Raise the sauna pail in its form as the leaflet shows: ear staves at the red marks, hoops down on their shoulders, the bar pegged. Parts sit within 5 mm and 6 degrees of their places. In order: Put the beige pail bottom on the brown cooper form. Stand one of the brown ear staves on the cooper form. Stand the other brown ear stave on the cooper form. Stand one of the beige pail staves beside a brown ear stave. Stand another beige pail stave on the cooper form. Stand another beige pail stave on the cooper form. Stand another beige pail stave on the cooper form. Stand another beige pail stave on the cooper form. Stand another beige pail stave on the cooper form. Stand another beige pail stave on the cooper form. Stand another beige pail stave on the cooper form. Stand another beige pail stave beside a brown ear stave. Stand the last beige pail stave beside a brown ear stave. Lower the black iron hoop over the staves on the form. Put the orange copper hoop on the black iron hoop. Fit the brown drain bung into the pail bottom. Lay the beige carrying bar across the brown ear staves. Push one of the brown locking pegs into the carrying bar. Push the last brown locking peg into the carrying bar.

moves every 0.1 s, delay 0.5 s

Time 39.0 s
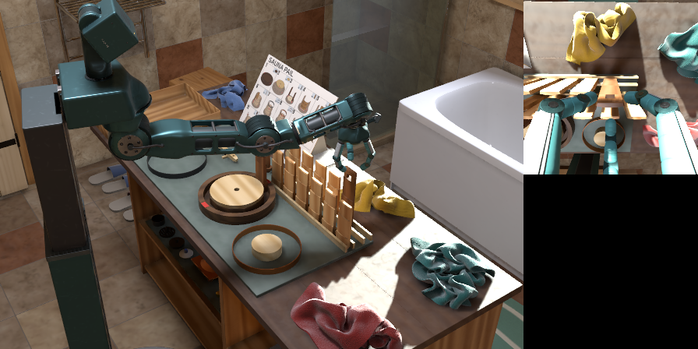C534 R568776667506600503505503400048t500468652i528516652m471516653e502732636

R500531500t500504500i496498500m505497500
R500523500t500504501i496498500m505497500
R500512500t500504501i496497500m505497500
R500504500t500505500i496497500m505497500
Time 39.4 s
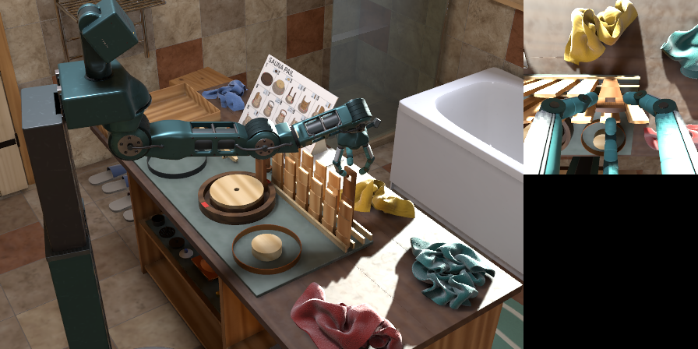C534 R568783667506600503505503400041t500471652i525514652m475514653e501737635

Rt500506500i496497500m505497500
Rt500506500i496497500m505497500
Rt500505500i496497500m505497500
Ri495497500m501499500
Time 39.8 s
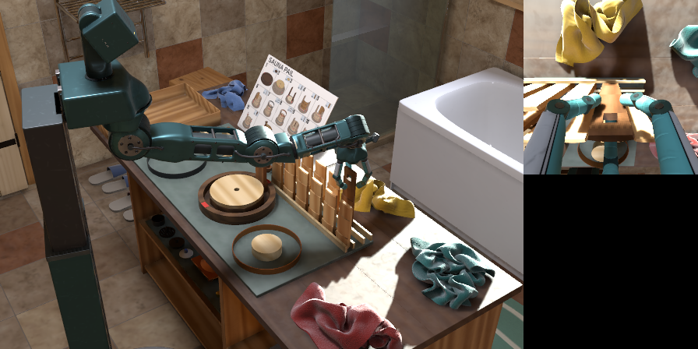C534 R568793667506600503504503400030t500476653i520512652m481511653e500741635

Rt500500499i495497500m501500499
Ri494497499
Ri494496499
Rt500506498i493496496m509495496
